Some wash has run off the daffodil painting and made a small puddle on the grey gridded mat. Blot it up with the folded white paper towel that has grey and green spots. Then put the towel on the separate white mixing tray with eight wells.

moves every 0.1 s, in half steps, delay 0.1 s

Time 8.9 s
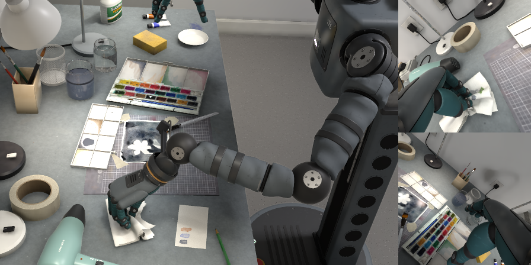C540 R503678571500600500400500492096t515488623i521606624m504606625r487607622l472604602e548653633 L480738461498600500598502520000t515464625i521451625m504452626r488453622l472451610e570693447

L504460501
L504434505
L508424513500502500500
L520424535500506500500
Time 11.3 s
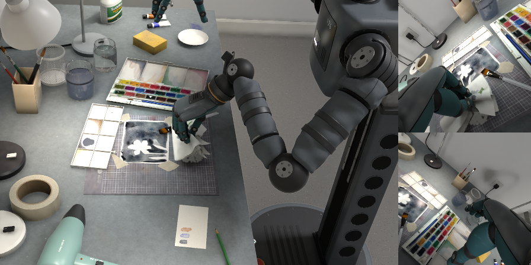C540 R503678571500600500400500492096t515488623i521606624m504606625r487607622l472604602e548653633 L511727519500600500600500502000t515464625i522451625m504452626r488453622l472451610e563701462

L498516499
L498522499
L499524497
L501518498
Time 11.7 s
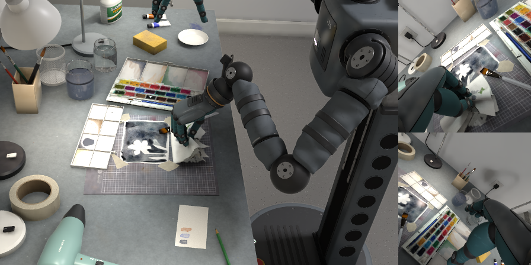C540 R503678571500600500400500492096t515488623i521606624m504606625r487607622l472604602e548653633 L511730519500600500600500502000t515464625i522451625m504452626r488453622l472451610e564702462

L501512498
L500506500
L500502500
L503500499
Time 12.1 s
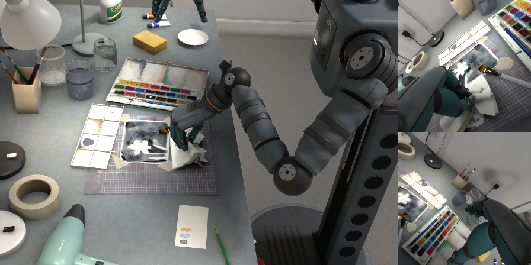C540 R503678571500600500400500492096t515488623i521606624m504606625r487607622l472604602e548653633 L511733519500600500600500502000t515464625i522451625m504452626r488453622l472451610e566703462

L503502499
hold
hold
hold
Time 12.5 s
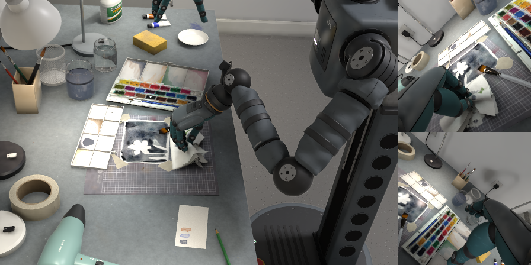C540 R503678571500600500400500492096t515488623i521606624m504606625r487607622l472604602e548653633 L511734519500600500600500502000t515464625i522451625m504452626r488453622l472451610e566703462

L501502498
hold
hold
L503500499
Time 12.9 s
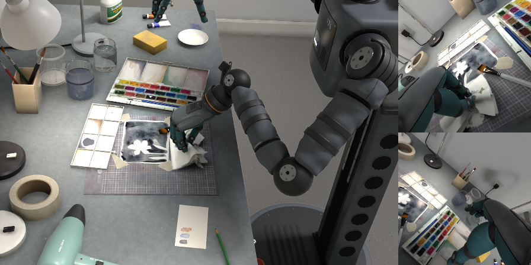C540 R503678571500600500400500492096t515488623i521606624m504606625r487607622l472604602e548653633 L511734519500600500600500502000t515464625i522451625m504452626r488453622l472451610e566703461

hold
L502502501
hold
hold
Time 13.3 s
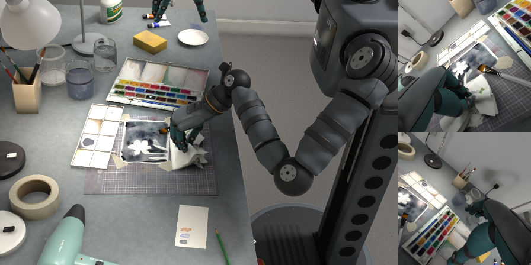C540 R503678571500600500400500492096t515488623i521606624m504606625r487607622l472604602e548653633 L511735519500600500600500502000t515464625i522451625m504452626r488453622l472451610e566704462

L501500498
L501502498
hold
hold
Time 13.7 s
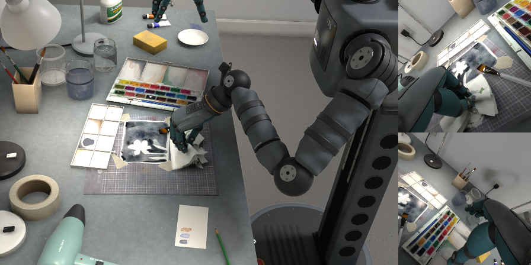C540 R503678571500600500400500492096t515488623i521606624m504606625r487607622l472604602e548653633 L510735519500600500600500502000t515464625i522451625m504452626r488453622l472451610e566704462

L503500499
L503502499
hold
hold
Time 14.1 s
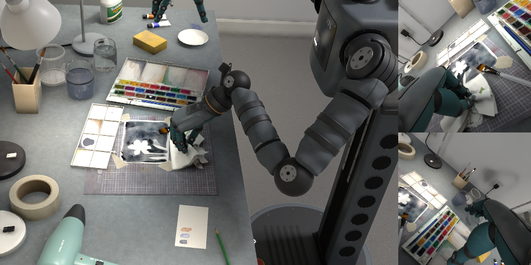C540 R503678571500600500400500492096t515488623i521606624m504606625r487607622l472604602e548653633 L511735519500600500600500502000t515464625i522451625m504452626r488453622l472451610e566704462

L501502498
hold
hold
L503500499
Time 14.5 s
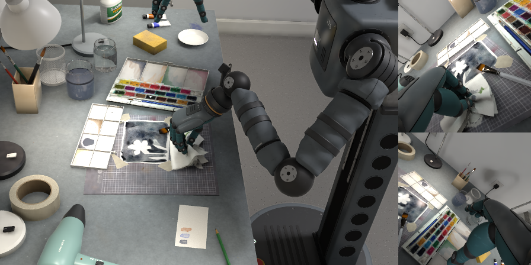C540 R503678571500600500400500492096t515488623i521606624m504606625r487607622l472604602e548653633 L510736519500600500600500502000t515464625i522451625m504452626r488453622l472451610e567704461

hold
L503502499
hold
hold
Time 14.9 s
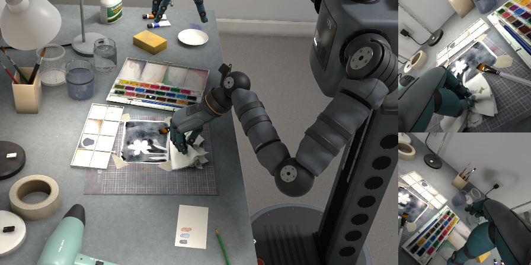C540 R503678571500600500400500492096t515488623i521606624m504606625r487607622l472604602e548653633 L511736519500600500600500502000t515464625i522451625m504452626r488453622l472451610e567704461

L501502498
hold
hold
L502500501
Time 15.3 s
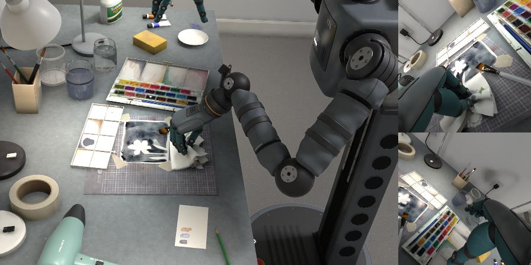C540 R503678571500600500400500492096t515488623i521606624m504606625r487607622l472604602e548653633 L510736519500600500600500502000t515464625i522451625m504452626r488453622l472451610e567704461

L502502501
hold
hold
L503500499
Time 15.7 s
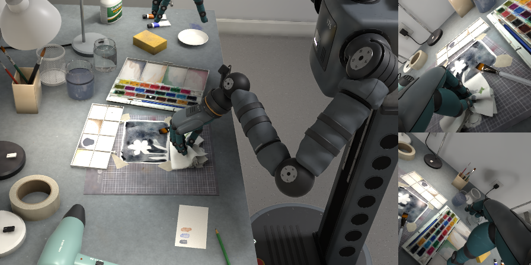C540 R503678571500600500400500492096t515488623i521606624m504606625r487607622l472604602e548653633 L510737519500600500600500502000t515464625i522451625m504452626r488453622l472451610e567704462

hold
hold
L501502498
hold
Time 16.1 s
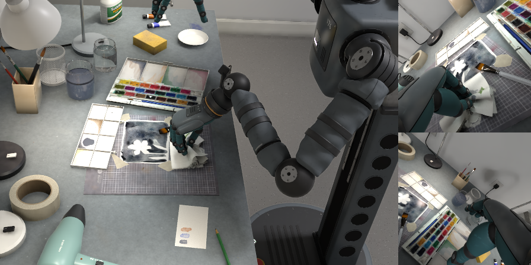C540 R503678571500600500400500492096t515488623i521606624m504606625r487607622l472604602e548653633 L511737519500600500600500502000t515464625i522450625m504452626r488453622l472451610e567704462

L503500499
hold
hold
hold
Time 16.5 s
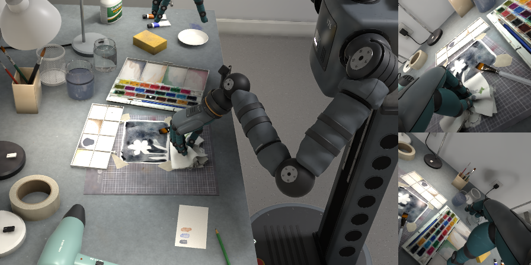C540 R503678571500600500400500492096t515488623i521606624m504606625r487607622l472604602e548653633 L511737519500600500600500502000t515464625i522450625m504452626r488453622l472451610e567704462

hold
hold
L501502498
hold
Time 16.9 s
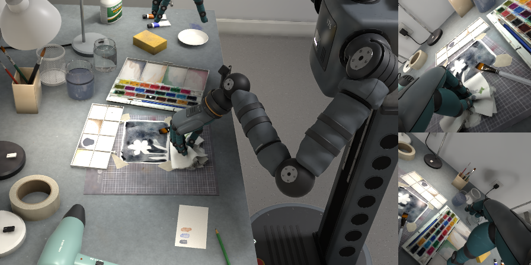C540 R503678571500600500400500492096t515488623i521606624m504606625r487607622l472604602e548653633 L511737519500600500600500502000t515464625i522450625m504452626r488453622l472451610e567704462

hold
L503488499e491492496
L503476499
L504466498
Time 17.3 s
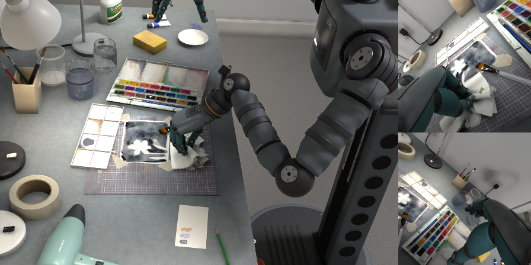C540 R503678571500600500400500492096t515488623i521606624m504606625r487607622l472604602e548654633 L511736519500600500600500502000t515464625i522450625m504452626r488453622l472451610e566703461

L508464498
L520472499
L531484501
L532502499
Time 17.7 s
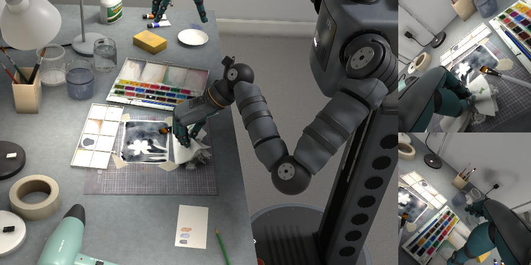C540 R503678571500600500400500492096t515488623i521606624m504606625r487607622l472604602e548653633 L513730519500600500600500502000t515464625i522450625m504452626r488453622l472451610e565702461

L524518499
L514522500501500498500
L507518500
L503510499
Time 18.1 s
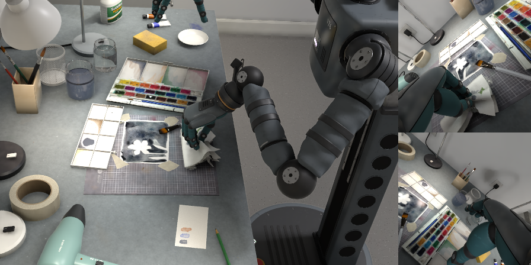C540 R503678571500600500400500492096t515488623i521606624m504606625r487607622l472604602e548653633 L518732519500600500600500502000t515464625i522450625m504452626r488453622l472451610e568704460

L501506498
hold
L503502499
L502502501
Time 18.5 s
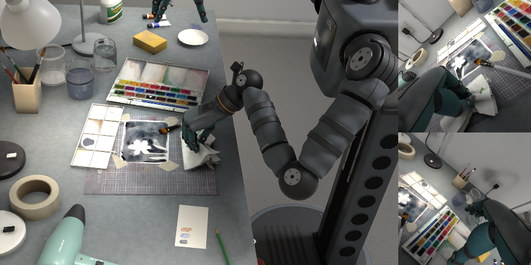C540 R503678571500600500400500492096t515488623i521606624m504606625r487607622l472604602e548653633 L518734519501600500600499502000t515464625i522450625m504452626r488453622l472451610e569704459

hold
L501502498
L501502498
L503502499
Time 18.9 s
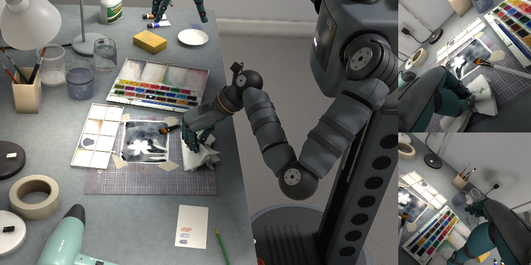C540 R503678571500600500400500492096t515488623i521606624m504606625r487607622l472604602e548653633 L518734519501600500600499502000t515464625i522450625m504452626r488453622l472451610e569704460

L503502499
hold
L501502498
hold
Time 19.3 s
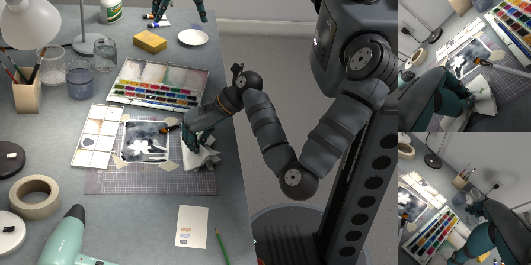C540 R503678571500600500400500492096t515488623i521606624m504606625r487607622l472604602e548653633 L518735519501600500600499502000t515464625i522450625m504452626r488453622l472451610e569704459

L503502499
L503502499
L503502499
L501502498
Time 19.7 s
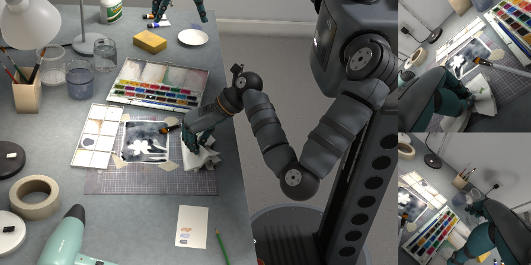C540 R503678571500600500400500492096t515488623i521606624m504606625r487607622l472604602e548653633 L518735519501600500600499502000t515464625i522450625m504452626r488453622l472451610e569705459

L500502500
L502502501
L503502499
L503502499
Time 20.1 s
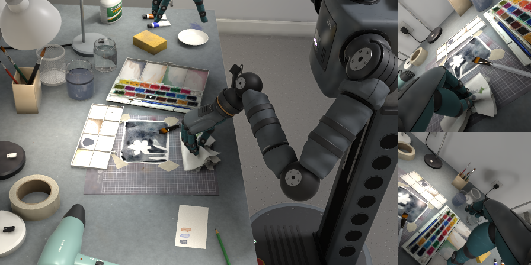C540 R503678571500600500400500492096t515488623i521606624m504606625r487607622l472604602e548653633 L518736519501600500600499502000t515464625i522450625m504452626r488453622l472451610e569705460

hold
L502502501
hold
L501502498
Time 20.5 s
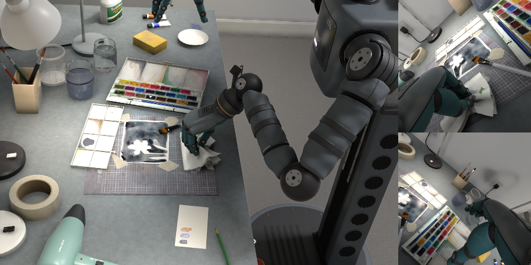C540 R503678571500600500400500492096t515488623i521606624m504606625r487607622l472604602e548653633 L518737519501600500600499502000t515464625i522450625m504452626r488453622l472451610e570705460

L501502498
hold
hold
L503500499
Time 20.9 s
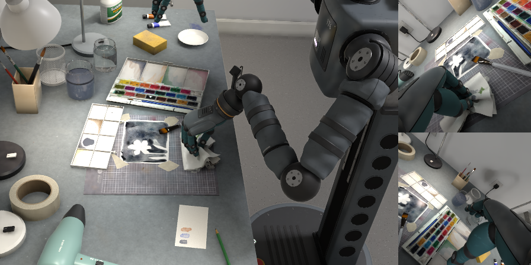C540 R503678571500600500400500492096t515488623i521606624m504606625r487607622l472604602e548653633 L518737519501600500600499502000t515464625i522450625m504452626r488453622l472451610e570705459

hold
L503488499
L501474498
L496456499
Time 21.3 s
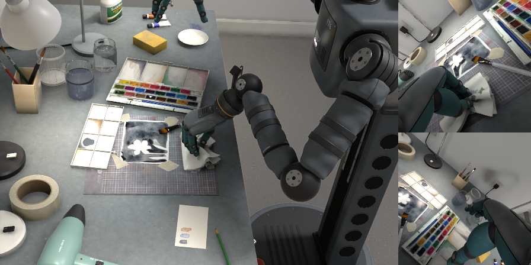C540 R503678571500600500400500492096t515488623i521606624m504606625r487607622l472604602e548653633 L518735519501600500600499502000t515464625i522450625m504452626r488453622l472451610e569704460

L491444499
L483442501e466476509
L477448499e466474509
L478462497
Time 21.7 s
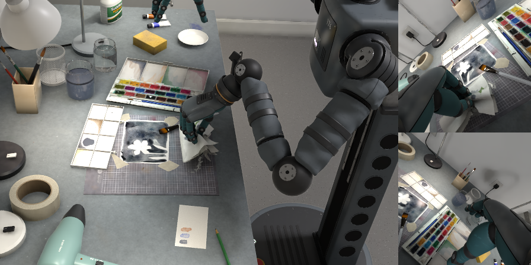C540 R503678571500600500400500492096t515488623i521606624m504606625r487607622l472604602e548653633 L515725519500600500600500502000t515464625i522450625m504452626r488453622l472451610e564701461

L484478499
L491488499
hold
hold
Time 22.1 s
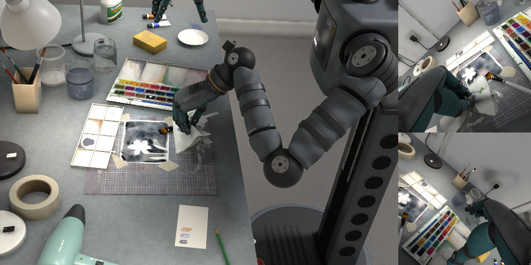C540 R503678571500600500400500492096t515488623i521606624m504606625r487607622l472604602e548653633 L511720519501600500600499502000t515464625i522450625m504452626r488453622l472451610e560698462

L503500499
L506502499
L514508497
L522514495
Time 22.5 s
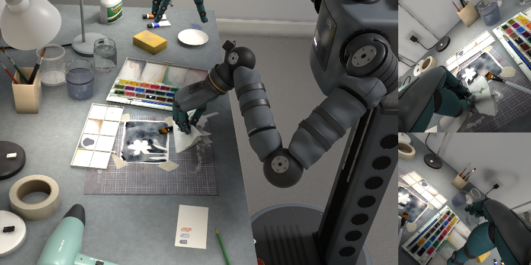C540 R503678571500600500400500492096t515488623i521606624m504606625r487607622l472604602e548653633 L512720519501600500600499502000t515464625i522450625m504452626r488453622l472451610e560699462

L530520494499500502500
L535524494
L536526493
L534528491
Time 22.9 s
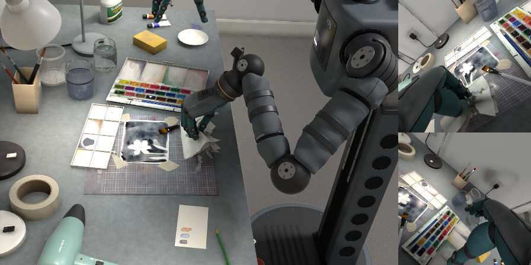C540 R503678571500600500400500492096t515488623i521606624m504606625r487607622l472604602e548653633 L517724518500600500600500502000t515464625i522450625m504452626r488453622l472451610e565701460

L528532494
L521534497
L511528498
L504522498
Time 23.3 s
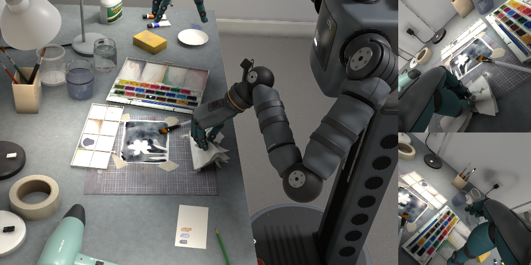C540 R503678571500600500400500492096t515488623i521606624m504606625r487607622l472604602e548653633 L523731517500600500600500502000t515464625i522450625m504452626r488453622l472451610e571704457

L501512498
hold
L503502499
hold
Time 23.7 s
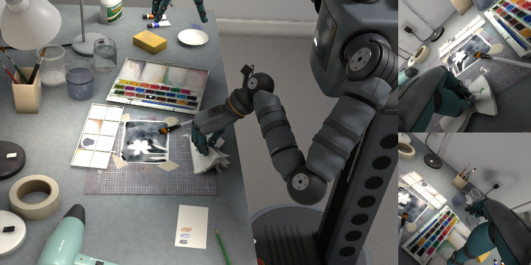C540 R503678571500600500400500492096t515488623i521606624m504606625r487607622l472604602e548653633 L523734517500600500600500502000t515464625i522450625m504452626r488453622l472451610e573704456

L500502500
L500502500
hold
L503502499
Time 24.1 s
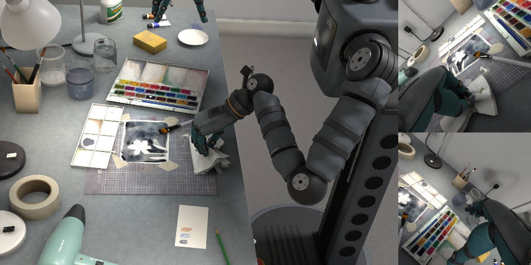C540 R503678571500600500400500492096t515488623i521606624m504606625r487607622l472604602e548653633 L523735517500600500600500502000t515464625i522450625m504452626r488453622l472451610e573704456

hold
hold
hold
L501502498
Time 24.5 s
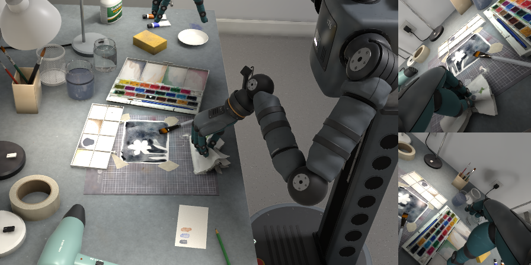C540 R503678571500600500400500492096t515488623i521606624m504606625r487607622l472604602e548653633 L524735517500600500600500502000t515464625i522450625m504452626r488453622l472451610e573704456

hold
L503502499
L502502501
hold
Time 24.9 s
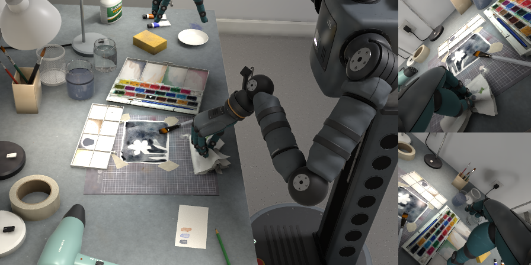C540 R503678571500600500400500492096t515488623i521606624m504606625r487607622l472604602e548653633 L524735517500600500600500502000t515464625i522450625m504452626r488453622l472451610e573705456

hold
L503502499
hold
hold
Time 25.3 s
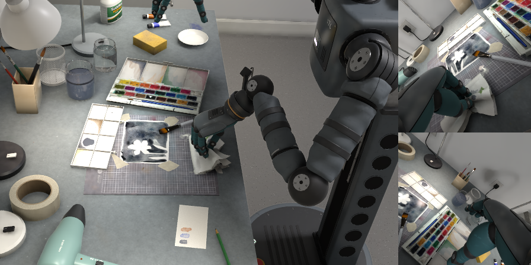C540 R503678571500600500400500492096t515488623i521606624m504606625r487607622l472604602e548653633 L523736517500600500600500502000t515464625i522450625m504452626r488453622l472451610e573705456

L501502498
hold
hold
L502500501
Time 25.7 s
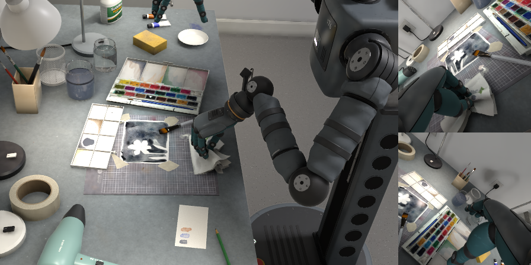C540 R503678571500600500400500492096t515488623i521606624m504606625r487607622l472604602e548653633 L523736517500600500600500502000t515464625i522450625m504452626r488453622l472451610e574705456

L502502501
hold
L503502499
hold
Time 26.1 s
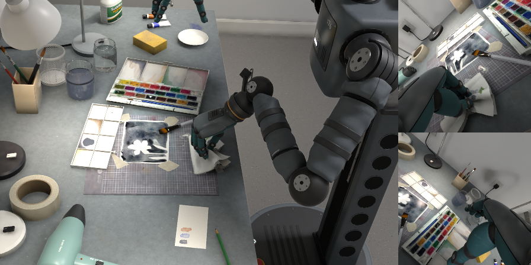C540 R503678571500600500400500492096t515488623i521606624m504606625r487607622l472604602e548653633 L523737517500600500600500502000t515464625i522450625m504452626r488453622l472451610e574705456

hold
L501502498
hold
hold
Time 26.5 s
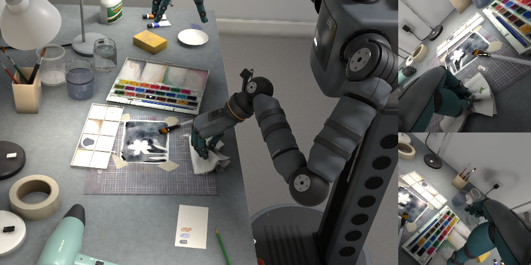C540 R503678571500600500400500492096t515488623i521606624m504606625r487607622l472604602e548653633 L523737517500600500600500502000t515464625i522450625m504452626r488453622l472451610e574705456

L503500499
hold
hold
hold
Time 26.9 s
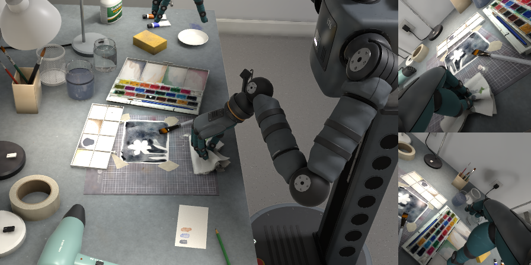C540 R503678571500600500400500492096t515488623i521606624m504606625r487607622l472604602e548653633 L523737517500600500600500502000t515464625i522450625m504452626r488453622l472451610e574705456

L503490499
L502478501
L501466503
L497464505e474490507
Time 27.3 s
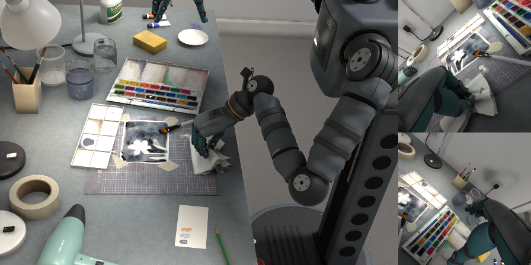C540 R503678571500600500400500492096t515488623i521606624m504606625r487607622l472604602e548653633 L524735517500600500600500502000t515464625i522450625m504452626r488453622l472451610e573705457

L492472516
L485482526
L481490533
L482498534
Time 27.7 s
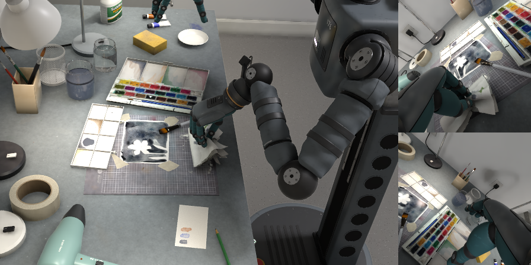C540 R503678571500600500400500492096t515488623i521606624m504606625r487607622l472604602e548653633 L521729521500600500600500502000t515464625i522450625m504452626r488453622l472451610e566704462

L482500534
L484504532
L486514524
L492522516
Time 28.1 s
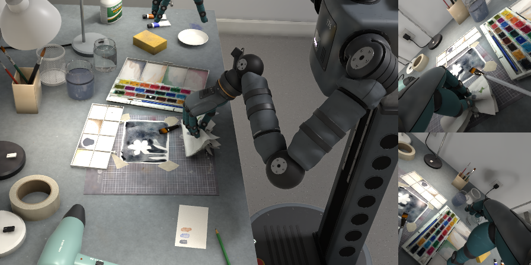C540 R503678571500600500400500492096t515488623i521606624m504606625r487607622l472604602e548653633 L517729528500600500600500502000t515464625i522450625m504452626r488453622l472451610e562705468

L497522508
L501518503
L501510498
L502504497
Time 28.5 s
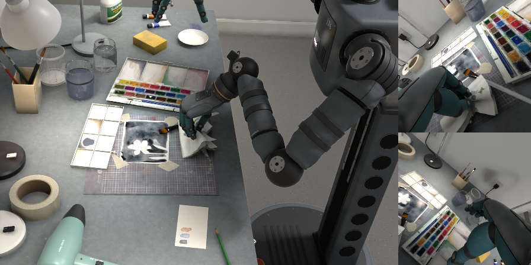C540 R503678571500600500400500492096t515488623i521606624m504606625r487607622l472604602e548653633 L516734530500600500600500502000t515464625i522450625m504452626r488453622l472451610e563706470

L501502498
L503502499
L503502499
hold
